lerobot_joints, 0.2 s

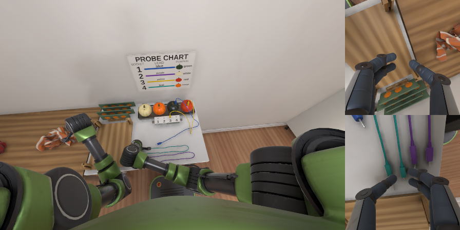R joints -67 10 93 142 86 69, 329 190 905, 2 3 -100, -100 8 -2, 22, tips 0 -20 145, 12 19 147, -12 19 146. L joints 28 2 125 150 84 25, 419 493 1044, 0 20 -98, 45 88 18, 26, tips 0 22 145, 12 -21 147, -12 -21 147. Torso joints 709. Base. Camera 102 -5 1701, 54 -5 -84, -10 -100 0
{"right_j1.pos": -67.2, "right_j2.pos": 9.7, "right_j3.pos": 93.1, "right_j4.pos": 141.8, "right_j5.pos": 86.4, "right_j6.pos": 69.1, "right_grip.pos": 17, "right_thumb_x.pos": 0.0, "right_thumb_y.pos": -19.9, "right_thumb_z.pos": 145.2, "right_index_x.pos": 11.5, "right_index_y.pos": 19.3, "right_index_z.pos": 146.9, "right_middle_x.pos": -11.5, "right_middle_y.pos": 19.1, "right_middle_z.pos": 146.3, "left_j1.pos": 28.1, "left_j2.pos": 1.8, "left_j3.pos": 124.8, "left_j4.pos": 149.9, "left_j5.pos": 84.3, "left_j6.pos": 24.6, "left_grip.pos": 20, "left_thumb_x.pos": 0.0, "left_thumb_y.pos": 22.1, "left_thumb_z.pos": 145.3, "left_index_x.pos": 11.5, "left_index_y.pos": -20.6, "left_index_z.pos": 146.8, "left_middle_x.pos": -11.5, "left_middle_y.pos": -20.6, "left_middle_z.pos": 146.8, "t1.pos": 709.2, "forward.pos": 0.0, "left.pos": 0.0, "turn_left.pos": 0.0}

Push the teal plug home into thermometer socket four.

{"right_j1.pos": -66.9, "right_j2.pos": 8.4, "right_j3.pos": 92.7, "right_j4.pos": 142.0, "right_j5.pos": 83.3, "right_j6.pos": 68.0, "right_grip.pos": 17, "right_thumb_x.pos": 0.0, "right_thumb_y.pos": -20.0, "right_thumb_z.pos": 145.2, "right_index_x.pos": 11.5, "right_index_y.pos": 19.9, "right_index_z.pos": 146.4, "right_middle_x.pos": -11.5, "right_middle_y.pos": 19.6, "right_middle_z.pos": 146.3, "left_j1.pos": 28.1, "left_j2.pos": 1.8, "left_j3.pos": 124.7, "left_j4.pos": 149.9, "left_j5.pos": 84.3, "left_j6.pos": 24.6, "left_grip.pos": 20, "left_thumb_x.pos": 0.0, "left_thumb_y.pos": 21.6, "left_thumb_z.pos": 146.1, "left_index_x.pos": 11.5, "left_index_y.pos": -20.9, "left_index_z.pos": 146.9, "left_middle_x.pos": -11.5, "left_middle_y.pos": -20.9, "left_middle_z.pos": 146.9, "t1.pos": 709.2, "forward.pos": 0.0, "left.pos": 0.0, "turn_left.pos": 0.0}
